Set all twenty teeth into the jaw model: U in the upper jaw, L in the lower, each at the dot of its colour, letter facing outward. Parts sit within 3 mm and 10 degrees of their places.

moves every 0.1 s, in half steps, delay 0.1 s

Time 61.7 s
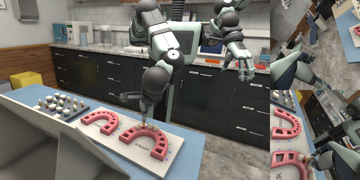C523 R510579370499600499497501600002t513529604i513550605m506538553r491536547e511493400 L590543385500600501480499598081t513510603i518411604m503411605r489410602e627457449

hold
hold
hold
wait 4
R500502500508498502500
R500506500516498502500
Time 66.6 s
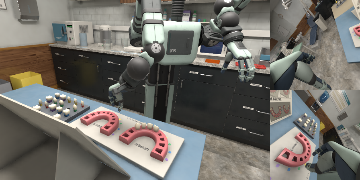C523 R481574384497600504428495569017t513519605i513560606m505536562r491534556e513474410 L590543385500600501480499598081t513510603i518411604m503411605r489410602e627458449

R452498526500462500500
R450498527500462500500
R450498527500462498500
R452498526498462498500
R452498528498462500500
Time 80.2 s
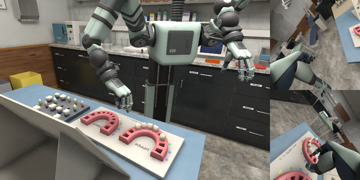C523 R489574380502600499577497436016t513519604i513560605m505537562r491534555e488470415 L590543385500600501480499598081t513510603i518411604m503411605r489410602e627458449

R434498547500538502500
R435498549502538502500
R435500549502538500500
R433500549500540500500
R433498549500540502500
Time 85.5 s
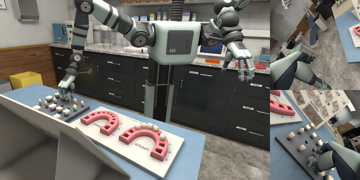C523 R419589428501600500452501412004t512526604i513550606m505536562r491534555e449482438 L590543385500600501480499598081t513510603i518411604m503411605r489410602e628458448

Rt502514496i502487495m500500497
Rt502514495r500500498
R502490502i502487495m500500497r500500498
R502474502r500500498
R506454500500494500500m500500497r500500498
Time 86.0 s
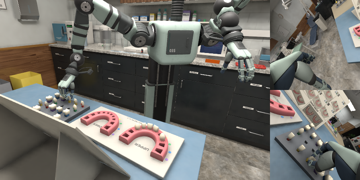C523 R419588428501600500452501412002t513527604i513549605m505537559r491534552e449481438 L590543385500600501480499598081t513510603i518411604m503411605r489410602e628458448

R512438498500486500500r500500498
R524432490500476500500
R542440476500468500500m500500498r500501498
R556456467500464500500
R560474465500462500500
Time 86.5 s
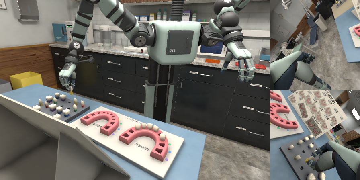C523 R427572423500600501473501404002t513527604i513549605m505537555r491535549e460470435 L590543385500600501480499598081t513510603i518411604m503411605r489410602e627458448

R558486465498460500500m500500498r500501498
R558494467498460500500
R558498467500462500500
R560498467500462500500m500501499
R560498467500462500500
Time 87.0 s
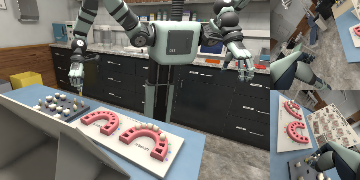C523 R443571413500600500510500400003t513527604i513549605m505537553r491536547e466468431 L590543385500600501480499598081t513510603i518411604m503411605r489410602e627458448

R560498467500462500500
R558498465500462500500
R558498465500462500500
R558498467500462498500
R560498467500462498500
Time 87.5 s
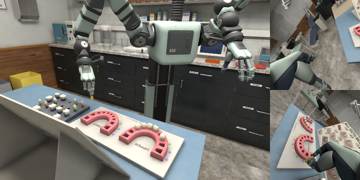C523 R456571404499600501541501409003t513528604i513549605m505538553r491536547e472467427 L590543385500600501480499598081t513510603i518411604m503411605r489410602e627458448

R558498467500462500500
R558496467500462500500
R560496467500462500500
R560498465498462500500
R560498467498462500500
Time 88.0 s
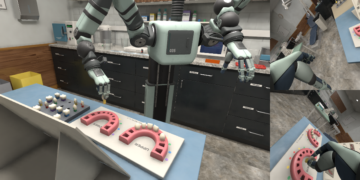C523 R473570394499600500572501431003t513528604i513549605m505538553r491536547e482468420 L590543385500600501480499598081t513510603i518411604m503411605r489410602e627457449

R558498467500462500500
R558498467500462500500
R560498465500464498500
R560498467500464500500
R558498467498462500500
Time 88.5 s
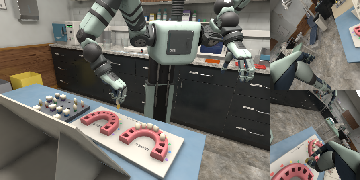C523 R489570384499600500592501460003t513528604i513549605m505538553r491536547e491470414 L590543385500600501480499598081t513510603i518411604m503411605r489410602e627457449

R558498467498462500500
R558498467500462500500
R558498467500462500500
R560496465500462500500
R560498465500462500500
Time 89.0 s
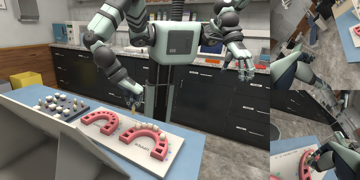C523 R504570374499600500600501495003t513528604i513549605m505538553r491536547e498475409 L590543385500600501480499598081t513510603i518411604m503411605r489410602e627457449

R560498467498462500500
R564500465498462500500
R572506459500464500500
R566516461500468500500e500556474
R546530474500476498500
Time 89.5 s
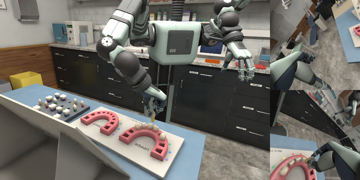C523 R520571364498600500596502526003t513528604i513549605m505538553r491536547e502482405 L590543385500600501480499598081t513510603i518411604m503411605r489410602e627457449

R524534488498486498500
R510530498498494500500
R504522502
R502516504
R502508502
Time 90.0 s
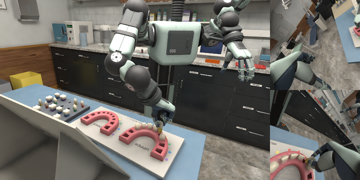C523 R525579361499600499594501535003t513528604i513549605m505538553r491536547e502493401 L590543385500600501480499598081t513510603i518411604m503411605r489410602e627458449

hold
hold
R500498504
hold
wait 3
R500502504502500494500
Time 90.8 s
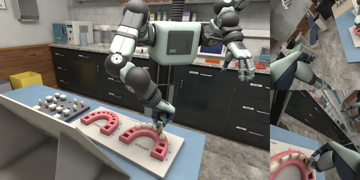C523 R525580361499600499594501535003t513528604i513549605m505538553r491536547e502493400 L590543385500600501480499598081t513510603i518411604m503411605r489410602e627458449

R500504506502498490500
R500508506
R500512504500500496500
R502516504
R502518504
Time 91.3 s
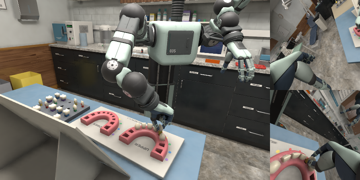C523 R524583361504600500593496535003t513528604i513549605m505538553r491536547e499496400 L590543385500600501480499598081t513510603i518411604m503411605r489410602e627458449

R502518504
R502516504
R502510502
R502504502
hold
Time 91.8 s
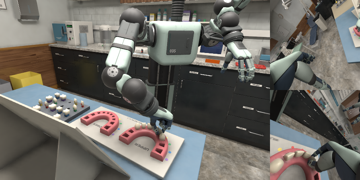C523 R525587361504600500593496535003t513528604i513549605m505538553r491536547e499500399 L590543385500600501480499598081t513510603i518411604m503411605r489410602e627458449

hold
hold
Rt501510497i502490497
Rt500503499i500497499
Rt500499500i500500499
Ri500501500
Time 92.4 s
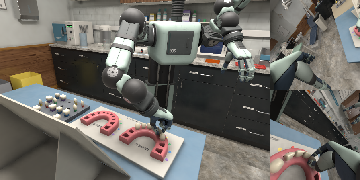C523 R525587361504600500593496535004t513527604i513550605m505538553r491536547e499500399 L590543385500600501480499598081t513510603i518411604m503411605r489410602e627458449

Rt500499500
Rt500499500i500501500
Rt500497500i499503500
Rt500492500i499508500m500499502r500499502
Rt500490500i500510500m500498504r500499504
Rt500493500i500508500m500499506r500499504
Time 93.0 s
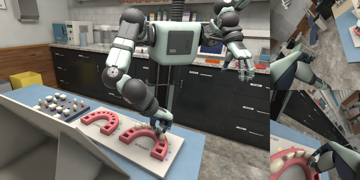C523 R525587361504600500593496535010t513523604i513554605m505537553r491536547e499500399 L590543385500600501480499598081t513510603i518411604m503411605r489410602e627458449

Rt500497500m500500505r500499505
Rm500501505r500499504
R500496504i500501500r500499504
R500488504r500500502
R500476504m500500501
